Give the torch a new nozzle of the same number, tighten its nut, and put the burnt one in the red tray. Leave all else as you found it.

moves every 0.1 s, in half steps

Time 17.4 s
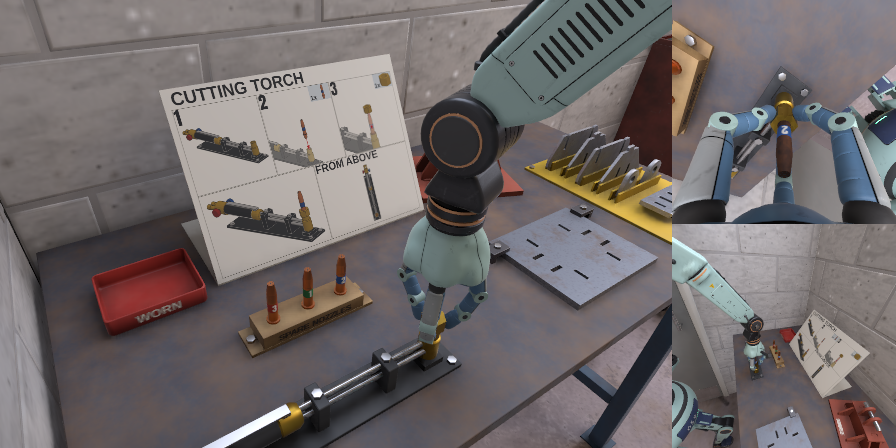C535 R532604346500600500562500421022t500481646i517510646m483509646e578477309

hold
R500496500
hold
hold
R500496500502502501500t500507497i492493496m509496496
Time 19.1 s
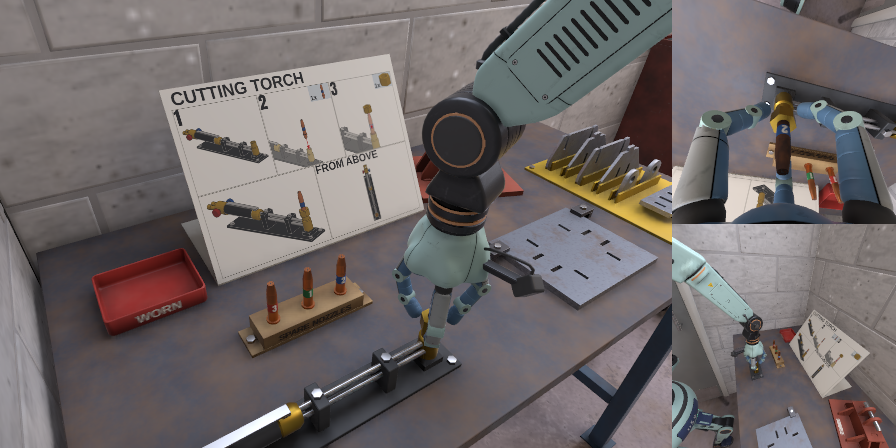C535 R532604346500600501401500483036t500474646i522513647m478513646e578477308

R500500500499614502500
R500500500500612500500
R500500500500614500500
R500500500500612500500
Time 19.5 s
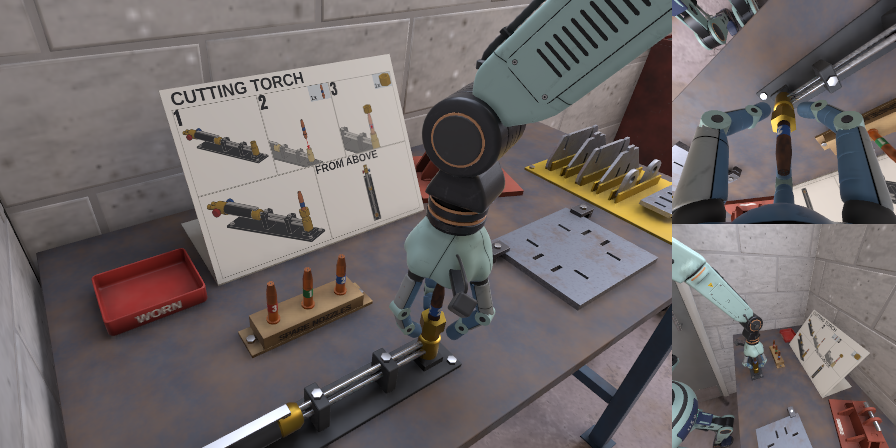C535 R532604346500600501423500563036t500474646i523513647m478513646e578477308

R500500500499610502500
R500500500499614502500
R502500501500614500500
R500500500500614500500
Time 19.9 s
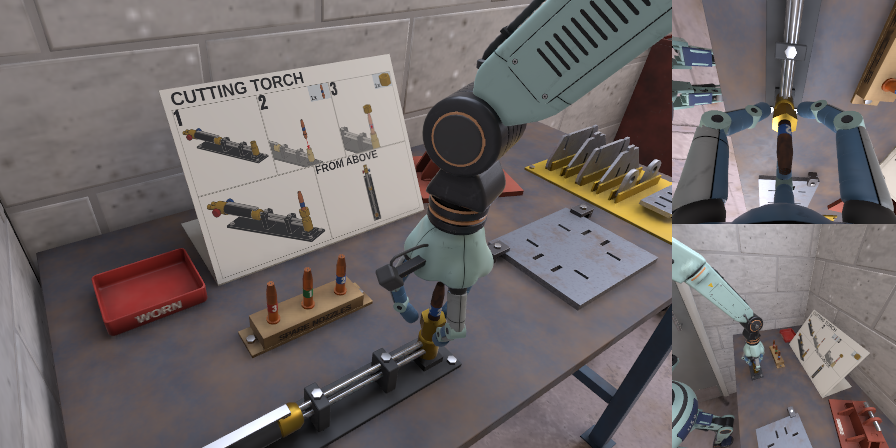C535 R533604346500600500497500600036t500474646i523513647m478513646e578477309

R500500500500614500500
R500500500500614500500
R500500500500612500500
R500500500500612500500
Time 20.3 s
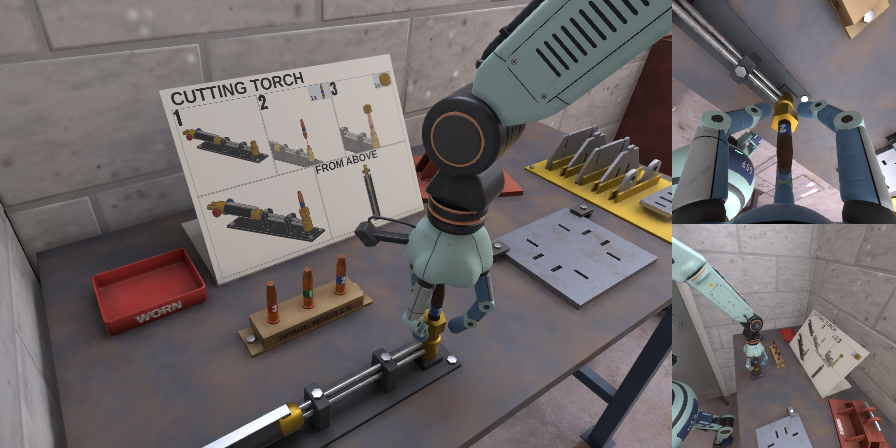C535 R532604346500600500574500567036t500474646i523513647m478513646e578477309

R500500500500614500500
R500500500500614500500
R500500500500606500500
R500500500500564500500
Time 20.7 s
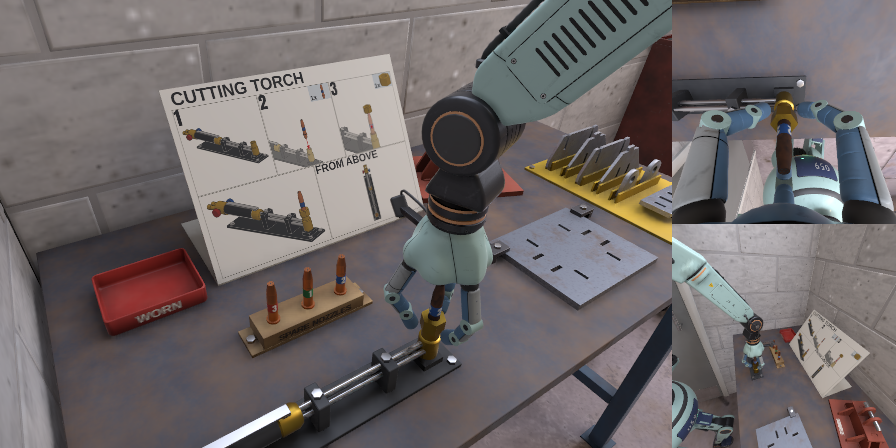C535 R532604346500600500600500495036t500474646i523513647m478513646e578477309

R500500500500524500500
hold
hold
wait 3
R500502500
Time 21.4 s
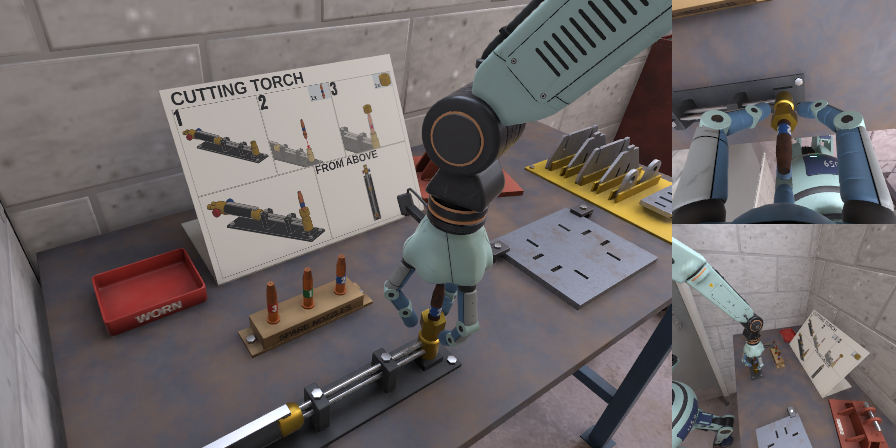C535 R532604346500600500600500490036t500474646i523513647m478513646e578477309

hold
hold
hold
R500500500500498500500t500504500i496498500m503498500
hold
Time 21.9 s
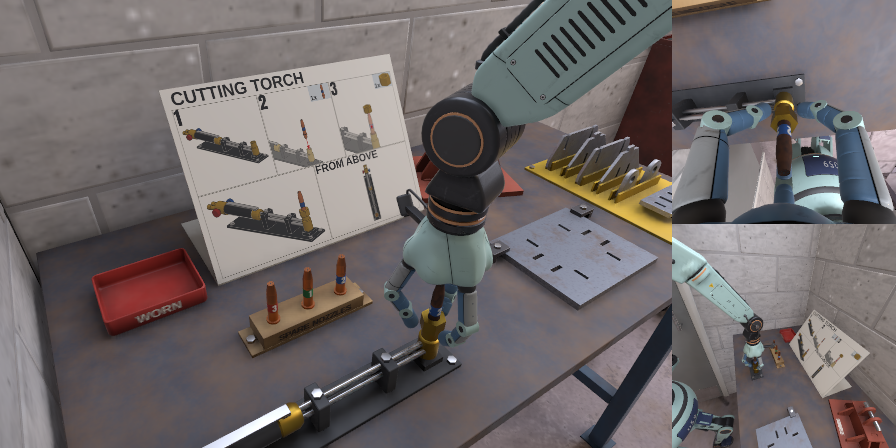C535 R532604346500600500600500491033t500476646i521512647m479512646e578477309

R500500500500498500500t500504500i496498500m503498500
R500500500500492500500t500504500i496498500m504498500
R500500500500470500500t500504500i496498500
R500500500500444500500t500504500i496498500m504498500
